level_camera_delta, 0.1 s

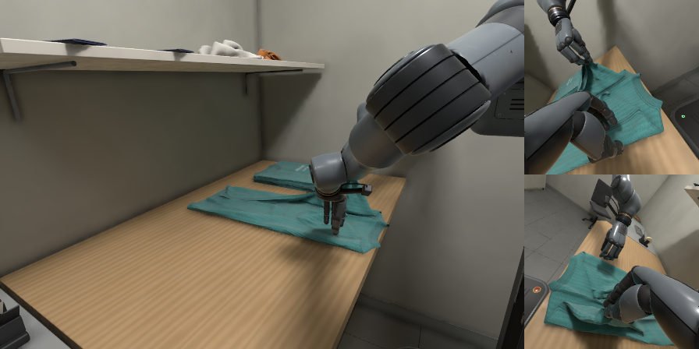R 309 309 939, 3 100 2, -74 3 -67, 0, tips 15 40 125, 24 52 125, 6 52 126, -13 48 121. L 193 386 720, 2 100 2, -34 3 -94, 28, tips 17 -25 124, 26 -69 124, 6 -69 125, -15 -69 121. Base. Camera 1251, -1 31 95, 100 3 0

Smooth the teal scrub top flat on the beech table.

R500500500t508544475i498473486m500485491r500500500 L518520509498502501501t500500500i500499500m500500500r500500500
